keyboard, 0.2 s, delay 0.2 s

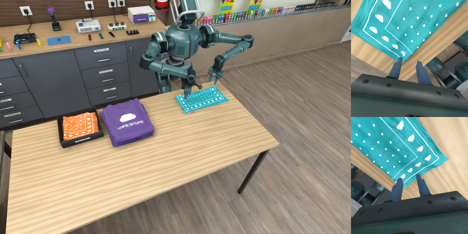R 135 1017 1215, -7 99 15, -9 15 -98, 36. L 361 1016 1402, -6 99 9, -82 -9 57, 37. Base. Camera 1102, 4 72 70, 100 -6 0

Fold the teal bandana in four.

R> d14 r1 s10 k1 e4 z3 L> a8 r1 s5 k1 q4 l1 z4
